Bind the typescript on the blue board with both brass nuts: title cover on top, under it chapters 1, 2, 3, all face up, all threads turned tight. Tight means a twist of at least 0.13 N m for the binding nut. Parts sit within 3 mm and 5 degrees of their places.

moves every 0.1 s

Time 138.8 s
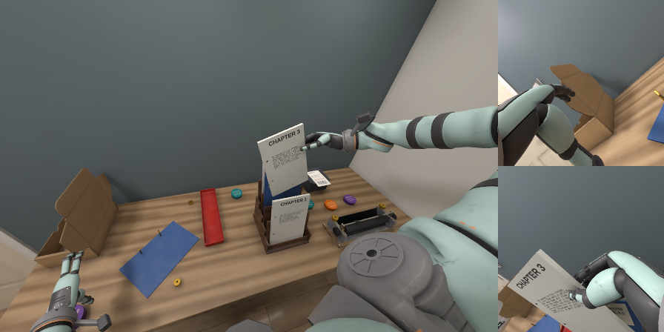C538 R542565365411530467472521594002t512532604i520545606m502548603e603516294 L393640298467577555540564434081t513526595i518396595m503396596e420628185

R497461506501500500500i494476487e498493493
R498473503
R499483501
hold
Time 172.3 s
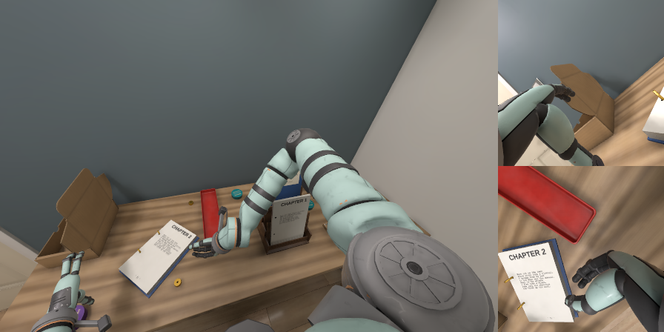C538 R462642320403526498525596507020t512523604i520556605m506556605e539557346 L393640298467577555540564434081t513525595i518396595m503396596e420628185

R536494495510487508500
R539494495511487508500
R542494496512488508500
R545494496512489507500
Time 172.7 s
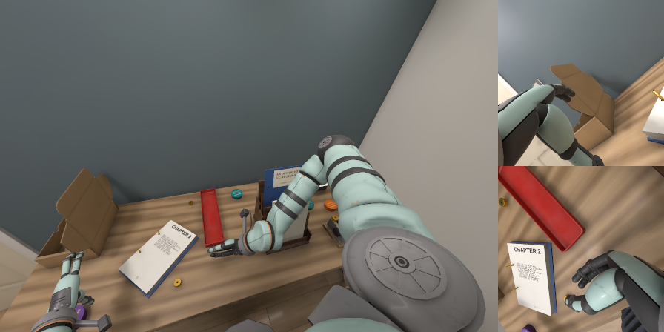C538 R479640318403516483511596526020t512523604i520556605m506556605e562559344 L393640298467577555540564434081t513526595i518396595m503396596e420628185

R547494496513489507500
R548494496514489507500
R548493497514491506500
R548493499514492506500
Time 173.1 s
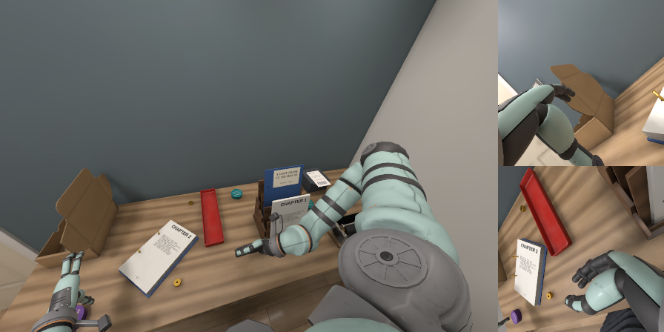C538 R500638317405512471497589546020t512523604i520556605m506556605e585557334 L393640298467577555540564434081t513525595i518396595m503396596e420628185

R548494500514492506500
R549494501514492505500
R549494502514493505500
R550494504515494506500
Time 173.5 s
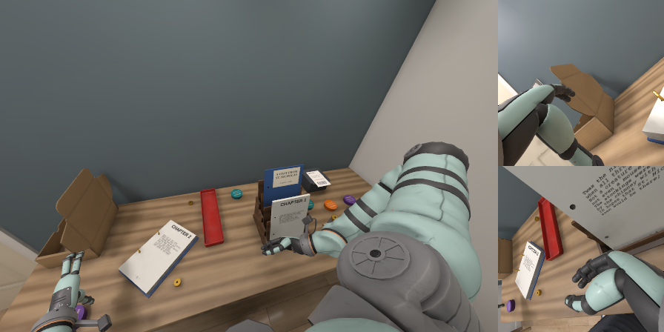C537 R522636318407512464485576563020t512523604i520556605m506556605e598549323 L392640298467577555540564434081t513526595i518396595m503396596e420628185

R550493506515494506500
R550493508515495506500
R550493511515496505500
R548492515514497505500
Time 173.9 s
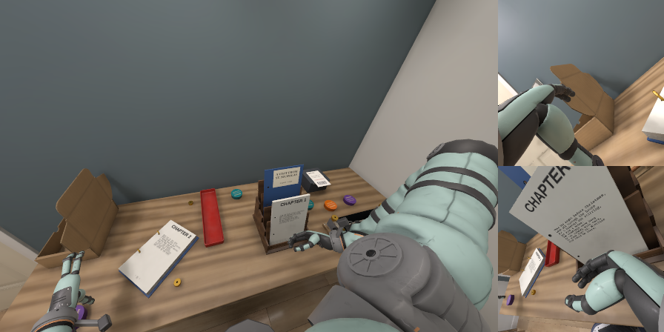C537 R544634322409513460475559577020t512523604i520556605m506556605e602545317 L392640298467577555540564434081t513525595i518396595m503396596e420628185

R547492520514498506500
R544493524514499506500
R540493529514501506500
R536492534513503507500
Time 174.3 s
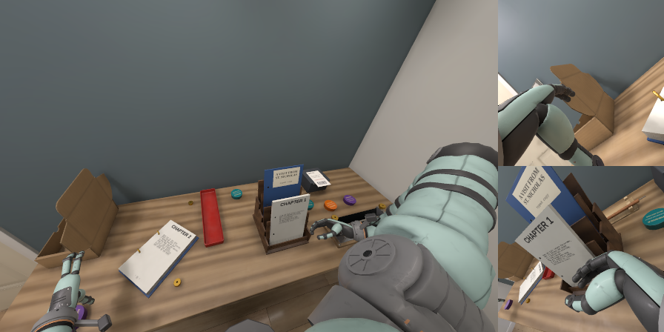C537 R564631333409514461469540586020t512523604i520556605m506556605e603547317 L392640298467577555540564434081t513526595i518396595m503396596e420628185

R530492539511504507500
R523492542510504506500
R511493538508505505500e494517509
R500494529506505505500
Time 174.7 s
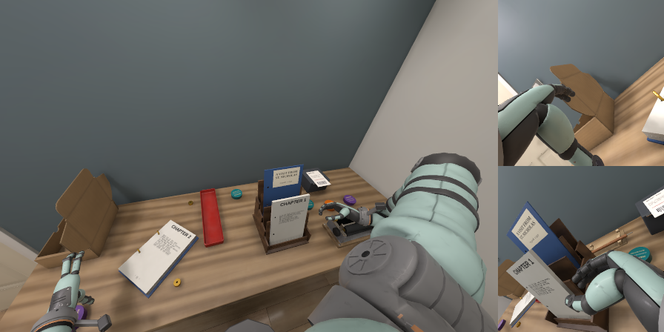C538 R574628350406511467470524592020t512523604i520556605m506556605e601555320 L392640298467577555540564434081t513525595i518396595m503396596e419628185

R488496515
R480497502
R482497497
R488498496501501500500
